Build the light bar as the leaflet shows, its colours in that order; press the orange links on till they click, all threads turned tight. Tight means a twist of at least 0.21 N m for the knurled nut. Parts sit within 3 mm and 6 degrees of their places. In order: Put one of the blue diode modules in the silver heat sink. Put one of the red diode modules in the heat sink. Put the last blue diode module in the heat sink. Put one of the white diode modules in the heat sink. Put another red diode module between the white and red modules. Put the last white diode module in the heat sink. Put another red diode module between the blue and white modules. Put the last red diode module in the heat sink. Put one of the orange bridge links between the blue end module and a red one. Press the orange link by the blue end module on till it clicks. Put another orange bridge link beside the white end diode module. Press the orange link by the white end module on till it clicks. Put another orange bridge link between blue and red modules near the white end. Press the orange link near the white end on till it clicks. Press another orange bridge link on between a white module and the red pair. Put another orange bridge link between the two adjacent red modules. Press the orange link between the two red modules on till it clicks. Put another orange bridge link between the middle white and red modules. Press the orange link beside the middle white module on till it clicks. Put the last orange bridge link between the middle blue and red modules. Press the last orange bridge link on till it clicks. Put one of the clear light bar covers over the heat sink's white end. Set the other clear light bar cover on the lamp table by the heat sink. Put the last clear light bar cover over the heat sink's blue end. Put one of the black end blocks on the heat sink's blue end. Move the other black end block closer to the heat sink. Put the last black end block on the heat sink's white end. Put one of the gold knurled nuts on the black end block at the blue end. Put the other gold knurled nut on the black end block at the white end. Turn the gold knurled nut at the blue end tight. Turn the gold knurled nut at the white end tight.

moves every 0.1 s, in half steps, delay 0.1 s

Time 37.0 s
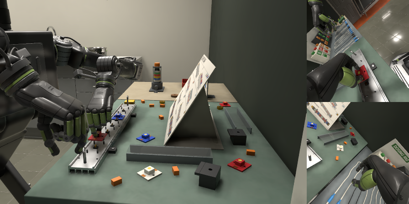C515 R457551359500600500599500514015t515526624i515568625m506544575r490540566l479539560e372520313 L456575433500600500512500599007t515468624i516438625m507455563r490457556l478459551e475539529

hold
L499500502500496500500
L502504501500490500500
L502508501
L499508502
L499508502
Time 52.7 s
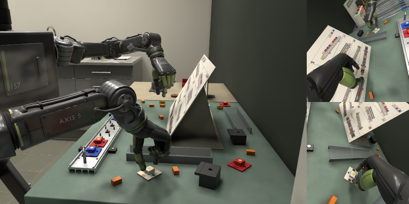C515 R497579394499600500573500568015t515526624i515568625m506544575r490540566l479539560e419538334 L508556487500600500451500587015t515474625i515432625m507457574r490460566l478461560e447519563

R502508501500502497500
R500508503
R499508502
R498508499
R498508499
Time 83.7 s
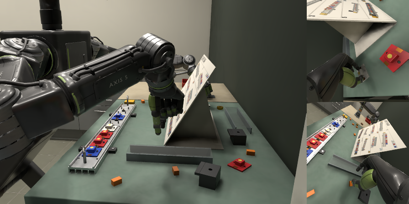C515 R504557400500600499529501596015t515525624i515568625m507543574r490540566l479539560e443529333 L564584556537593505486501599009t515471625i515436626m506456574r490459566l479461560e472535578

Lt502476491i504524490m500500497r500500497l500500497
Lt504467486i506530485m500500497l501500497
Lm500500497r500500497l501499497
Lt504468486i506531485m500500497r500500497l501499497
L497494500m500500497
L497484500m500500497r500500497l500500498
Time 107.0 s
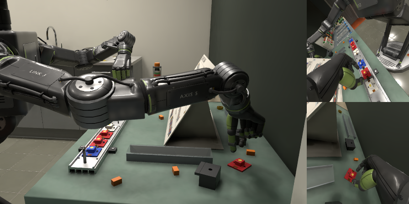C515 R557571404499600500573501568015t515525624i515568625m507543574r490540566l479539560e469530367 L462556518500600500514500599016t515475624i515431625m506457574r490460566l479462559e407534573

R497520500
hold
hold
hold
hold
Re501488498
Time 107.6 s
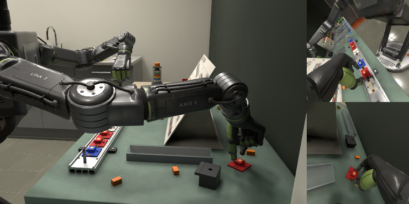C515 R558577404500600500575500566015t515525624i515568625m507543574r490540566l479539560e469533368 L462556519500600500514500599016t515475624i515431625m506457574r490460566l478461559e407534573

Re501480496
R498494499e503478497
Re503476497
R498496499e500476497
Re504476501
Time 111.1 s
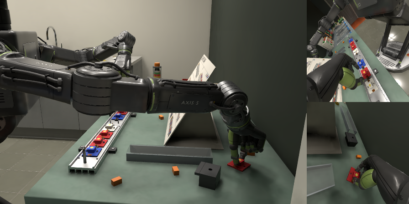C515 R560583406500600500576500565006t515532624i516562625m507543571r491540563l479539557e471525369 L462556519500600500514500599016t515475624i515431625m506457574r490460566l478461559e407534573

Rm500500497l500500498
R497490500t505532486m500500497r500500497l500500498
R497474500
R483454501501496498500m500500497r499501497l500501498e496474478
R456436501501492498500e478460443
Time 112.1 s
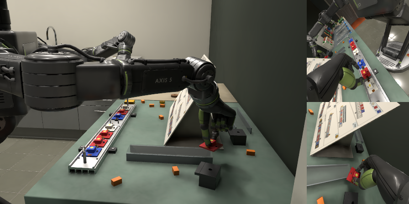C515 R536568406501600500567500574006t515532624i515562625m507544563r490541557l478541552e459516348 L462556519500600500514500599016t515475624i515431625m506457574r490460566l478461559e407534573

R387498523502480501500e454494452 L499498502
R390498537500480500500e464498468
R393500550499480502500e477500480
R402498563500478503500e494498495
R411496574502478501500e509496508
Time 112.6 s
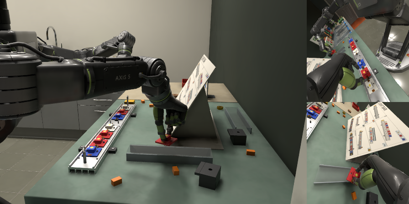C515 R505568416501600499553500585007t515532624i515562625m507545563r490543556l478542551e448515336 L462556519500600500514500599016t515475624i515431625m506457574r490460566l478461559e407534573

R419498583502478501500
R424498590500480500500
R430498593500480500500
R434498597502480501500e552498556
R437498599502480501500e557496571
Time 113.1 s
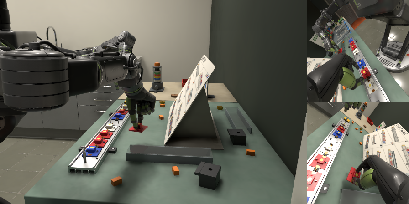C515 R486568437501600500536500593007t515532624i515562625m507545563r490543556l478542551e455515343 L462556519500600500514500599016t515475624i515431625m506457574r490460566l478461559e407534573

R439496600500480500500e558494583
R437498599500482500500e554496590
R437498599500484500500e549498596
R438502595503486500500e540502597 Le502496501
R444508589503488500500
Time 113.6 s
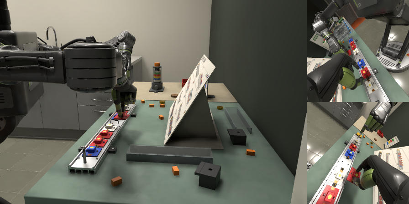C515 R468568467500600499518501598007t515532624i515562625m507545563r490543556l478542551e470513366 L462557519500600500514500599016t515475624i515431625m506457574r490460566l478461559e407534573

R458516567501492498500
R479526530500496500500
R493522505
hold
hold
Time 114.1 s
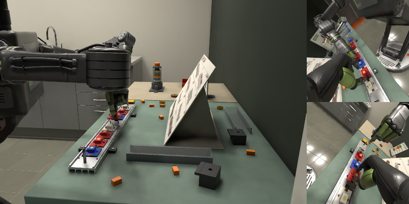C515 R460574479500600499512501599007t515532624i515562625m507545563r490543556l478542551e475517381 L462556519500600500514500599016t515475624i515431625m506457574r490460566l478461559e407533574

hold
R498498499
R498500496
R497502492501498498500
R497504492
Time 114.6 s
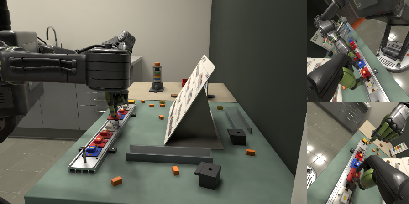C515 R460574479500600499512500599007t515532624i515562625m507545563r490543556l478542551e475517381 L462556519500600500514500599016t515475624i515431625m506457574r490460566l478461559e407533574

R497508495
R498510496
R497510497
R497508497
R498508499
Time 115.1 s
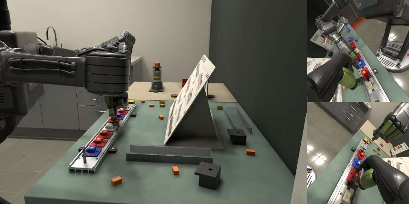C515 R460577478501600500512500599007t515532624i515562625m507545563r490543556l478542551e475519380 L462556519500600500514500599016t515475624i515431625m506457574r490460566l478461559e407533574

R500510497
R498510499
R498510499
R497510497
hold
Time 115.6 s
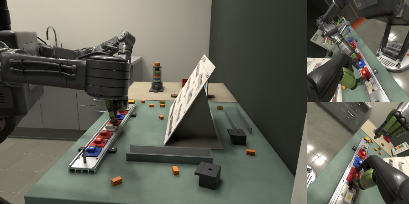C515 R460579478501600500512500599007t515532624i515562625m507545563r490543556l478542551e475521380 L462556519500600500514500599016t515475624i515431625m506457574r490460566l478461559e407533574

R498506496499500502500
hold
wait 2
Lt500505502i501493502m499499507
Lt500517502i503480502m498492527
Lt500529500i506470500m498467545
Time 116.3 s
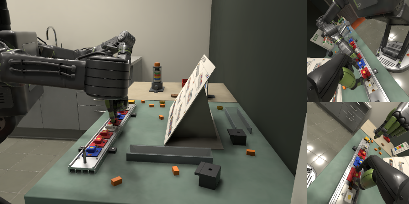C515 R460579478500600500511500599007t515532624i515562625m507545563r490543556l478542551e475521380 L462556519500600500514500599018t515476624i515429626m506457576r490460566l478461559e407533574

Lt500530498i506472497m499445541
Lt500521497i506483497m500453523
Lm503471504
Lm502486499
hold
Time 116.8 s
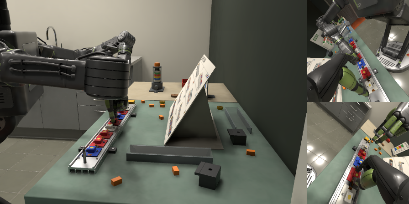C515 R460579478500600500511500599007t515532624i515562625m507545563r490543556l478542551e475521380 L462556519500600500514500599096t515512623i523395624m505402626r490460566l478461559e407533574

R498498499500500500500
hold
hold
hold
R498498499
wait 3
R498502499t503528489i505474489
R498506496t501512496i502488496
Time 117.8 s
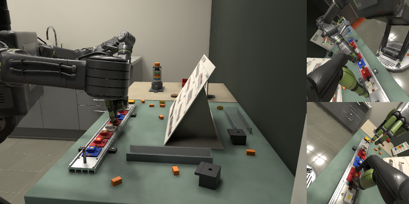C515 R460579478500600500511500599007t515532624i515562625m507545563r490543556l478542551e475521380 L462556519500600500514500599096t515512623i524395625m506394625r490460566l478461559e407533574

R498508496t500499500i500501500
R500506497t500497500i500503500
R500498497t500495500i500504500
R500486497i500504500
R498474499t500496500i500502500m500500501
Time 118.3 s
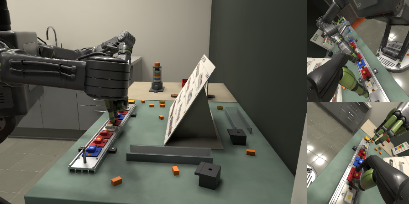C515 R460579478500600500511500599013t515527624i515566625m507545563r490543556l478542551e475522380 L462556519500600500514500599096t515512623i524395625m506394625r490460566l478461559e407533574

R497460497t500498500m500499505r500499502l500499501
R497432497m500499506r500498506l500499504
R498402499i500501500m499500506r500498505l500498504
R498388499m499500503r500497504l501498506e496430499
R500382497m500500502r500498503
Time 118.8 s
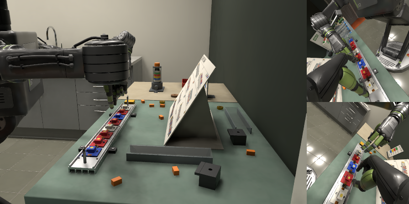C515 R460561478500600500511500599016t515525624i515568625m506544569r490541561l478540555e475513380 L462556519500600500514500599096t515512623i524395625m506394625r490460566l478461559e407533574

R500384497m500500502r500499503l501499504
R498396499m500500502
R498422499m500500502r500500502
R498454499m500500502r500501501
R498478499m500500502r500501501
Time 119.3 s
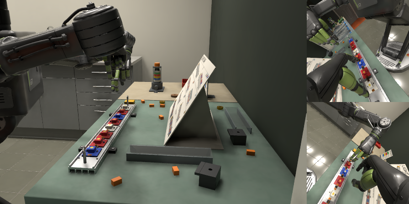C515 R460536478501600500511500599016t515525624i515569625m506544572r490539564l479539559e473497380 L462556519500600500514500599096t515512623i524395625m506394625r490460566l478461559e407533574

Rr500501501
Rm500500501
hold
hold
Rm500500501
hold
R498500496
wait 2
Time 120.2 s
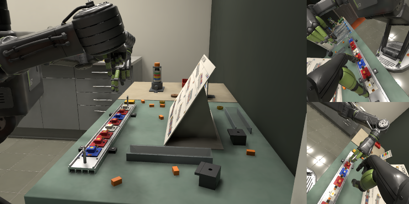C515 R460534478500600500511500599016t515525624i515569625m506544574r490540566l479539559e472496380 L462556519500600500514500599096t515512623i524395625m506394625r490460566l478461559e407533574

hold
Rt500499501i500502501
Rt500492502i501511502m499501511
Rt500479502i503523502m498509532
Rt500469499i506530499m498537546
Rt500472497i506524497m500557537
Ri505514497m502546517
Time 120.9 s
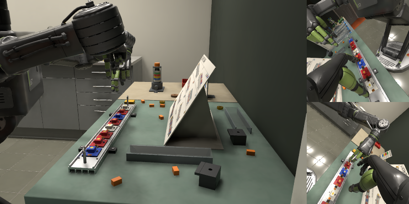C515 R460534478500600500511500599067t515499626i520597627m504565617r490540566l479539559e472497380 L462556519500600500514500599096t515512623i524395625m506394625r490460566l478461559e407533574

Rm502529502
hold
hold
R501488487500498500500t500506501i500496501m500496500 Lt500497501i500504501m500504500
R504480471500492500500t500516501i500488501m500487500 Lt500489501i500513500m500513500
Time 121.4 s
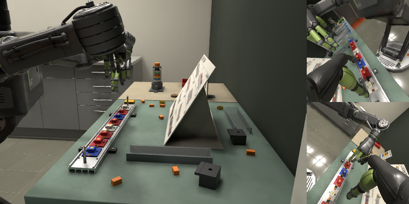C515 R460534478500600500511500599096t515488623i523606624m506606625r490540566l479539559e472497380 L462556519500600500514500599096t515512623i524395625m506394625r490460566l478461559e407533574

R509484441500484500500i500486501m500487500 Lt500489501i500511500
R514490411500476500500t500512500i501488500m500488500e479526421 Lt500487500i500507499m500512500
R517496395499468502500t500512500i501489500m500488500e473536410 Lt500489500i500509499m500512500
R518498391499462502500t500514500i500489500m500488500e469540417 Lt500488500i500512500m500512500
R520500392499460502500t500513500i500489500m500488500e467538428 Lt500487500i500512500m500512500
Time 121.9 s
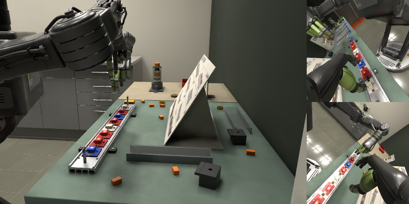C515 R463531460501600500493500600065t515508624i524588626m506588625r490540566l479539559e468502364 L462556519500600500514500599070t515496624i524411625m506412625r490460566l478461559e407533574

R520498392499460502500t500510500i500488500m500488500e463532433 Lt500489500i500512500m500512500
R520498392499460502500t500509500i500488500m500488500e464524444 Lt500490500i500512500m500512500
R518500391499460502500t500501500i500498500m500499500 Lt500491500i500507500m500505500
R518500391499462502500t501513497i499493498m500494498r500500498l500501498 Lt500492500i500505500m500505500
R521502388497466500500t500502499i500497499m500498499r499500500l500501500 Lt501498499
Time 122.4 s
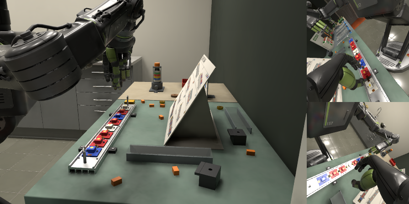C515 R469531428500600501454499589034t515523624i524572626m506572625r490540566l479539559e457510346 L462556519500600500514500599033t515478624i524430625m506429625r490460566l478461559e407533574

R519508387497478500500t501513496i499491498m500492498r500500499l500500499 Lt501488497i499509498m500509498r500499498l500500498
R519518387497488500500t500497501i500499501m500499501r500500501l500499501 Lt501495499i500503499m500502499r500499500l501500500
R518536394499494502500t500506499i500499500m500498500r500501500l501500500 Lt501485497i499507499m500506498r500500498l501500499
R518554401t499493502i501503501m500503501r500500501l500500501e445512463 Lt499504502i501496501m500497501r500500501l500500501
R513574416497500500500t500507499i500496499m500496499r500500499l500500499e450508467 Ll500500501
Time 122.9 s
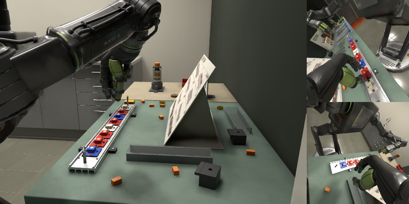C515 R475537398500600501441499581019t515532623i523566625m506566624r490541565l479539559e445515334 L462556519500600500514500599012t516465622i523438624m506437624r490460565l479461558e407533574

R510590434t500495502i500501501m500501501r500500501l500500501 Lt499509502
R505602454t500496501
R504608471r500500501
R502606486
R498596496
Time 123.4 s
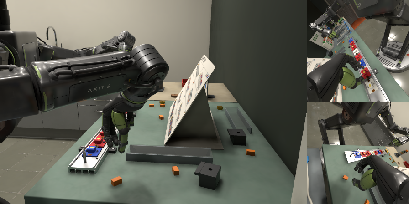C515 R478564384499600500441499581025t515527624i523567626m506567625r490540566l479539560e434519327 L462556519500600500514500599026t515474624i524433625m506433625r490459566l479461560e407533574

R497572500498498499500
R497542500
R497516500
hold
hold
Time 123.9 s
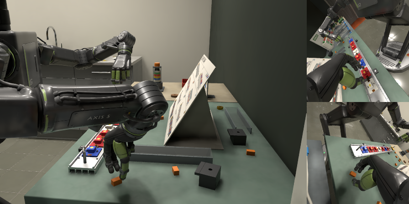C515 R478579384500600500440500580025t515527624i523567626m506567625r490540566l479539560e434522327 L462556519500600500514500599026t515474624i524433625m506433625r490459566l479461560e407533574

hold
hold
R499496504
hold
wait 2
R496500502500498500500
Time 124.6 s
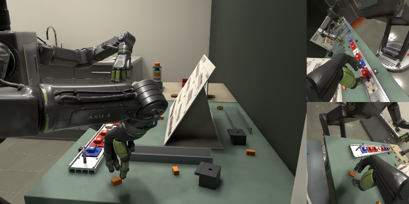C515 R478578384500600500441500580025t515527624i523567626m506567625r490540566l479539560e434522327 L462556519500600500514500599026t515474624i524433625m506433625r490459566l479461560e407533574

R492504503500496500500
R489512504500494500500
R490518502
R493522502500498500500
R496522502500498500500
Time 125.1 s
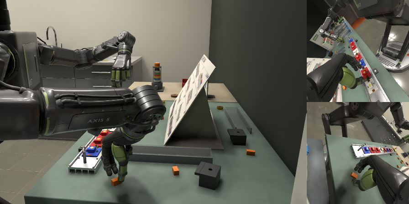C515 R476582385500600500438500578025t515527624i523567626m506567625r490540566l479539560e434523327 L462556519500600500514500599026t515474624i524433625m506433625r490459566l479461560e407533574

R497518500
R497510500
R497504500
hold
hold
R498498499500502500500t500505500i500495500m500495500
